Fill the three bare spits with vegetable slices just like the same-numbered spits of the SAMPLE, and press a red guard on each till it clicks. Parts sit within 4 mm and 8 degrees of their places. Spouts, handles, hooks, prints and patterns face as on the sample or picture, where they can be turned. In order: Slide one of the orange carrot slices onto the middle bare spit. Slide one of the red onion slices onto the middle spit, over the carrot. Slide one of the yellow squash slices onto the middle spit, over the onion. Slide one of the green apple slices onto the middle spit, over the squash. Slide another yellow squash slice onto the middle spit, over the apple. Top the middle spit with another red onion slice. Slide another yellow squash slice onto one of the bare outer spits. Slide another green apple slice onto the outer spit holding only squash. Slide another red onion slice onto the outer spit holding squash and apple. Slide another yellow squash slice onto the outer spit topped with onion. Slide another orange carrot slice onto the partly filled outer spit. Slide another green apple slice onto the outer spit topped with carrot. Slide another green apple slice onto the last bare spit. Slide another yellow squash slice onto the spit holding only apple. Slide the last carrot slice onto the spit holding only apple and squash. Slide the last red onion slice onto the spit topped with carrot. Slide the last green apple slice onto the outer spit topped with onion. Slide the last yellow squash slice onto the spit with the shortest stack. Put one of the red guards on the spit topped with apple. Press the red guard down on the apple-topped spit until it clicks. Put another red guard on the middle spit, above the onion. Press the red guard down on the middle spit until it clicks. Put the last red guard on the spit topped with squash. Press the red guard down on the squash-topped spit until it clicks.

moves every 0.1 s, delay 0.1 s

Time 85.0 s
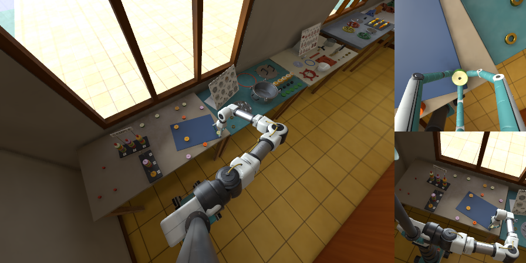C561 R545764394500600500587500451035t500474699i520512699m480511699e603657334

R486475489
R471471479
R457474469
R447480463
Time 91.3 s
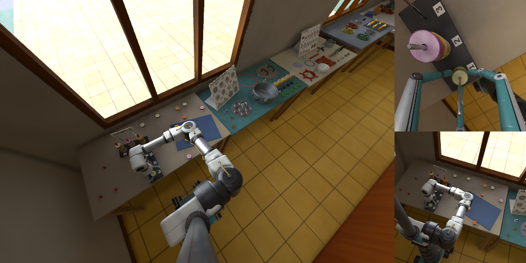C561 R412758302500600500588500452044t500471699i525514699m476514699e486678352

R499452499i503502500
R501441500
R508440503
R518449508
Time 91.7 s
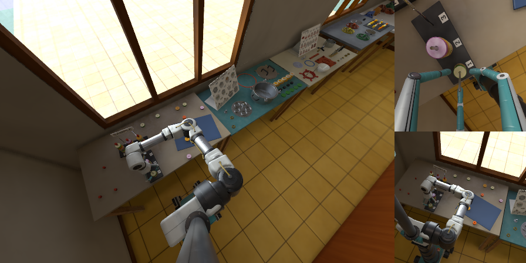C561 R412744302500600500588500452055t500466699i529517699m471517699e485671353

R534472517
R547496524
R555514529
R557519530
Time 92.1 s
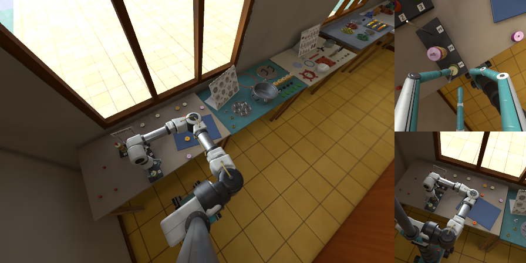C561 R423732308500600500588500452055t500466699i529517699m471517699e495665360

R556520530
R556520530
R556521530
R556520530
